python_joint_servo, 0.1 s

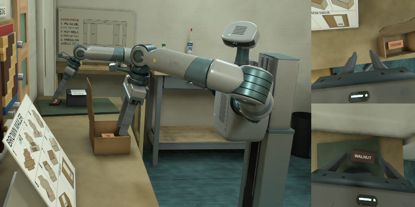R joints 102 35 -104 43 97 -66 10, 892 -451 66, 46 -2 -89, -4 -100 0, 128. L joints 134 61 -119 103 110 -80 45, 594 381 154, 23 -14 -96, 10 -98 17, 50. Torso joints 559. Base. Camera 674 1583 551, -15 -96 -25, -99 14 6
right.servo_j([1.788, 0.609, -1.816, 0.753, 1.697, -1.147, 0.182])
right.gripper.move(0.128)
left.servo_j([2.343, 1.060, -2.071, 1.799, 1.924, -1.405, 0.788])
left.gripper.move(0.050)
torso.move(0.559)
base.move(0.000, 0.000, 0.000)

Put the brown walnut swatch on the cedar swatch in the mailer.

right.servo_j([1.762, 0.621, -1.857, 0.787, 1.712, -1.088, 0.205])
left.servo_j([2.345, 1.060, -2.070, 1.798, 1.926, -1.407, 0.787])
torso.move(0.558)
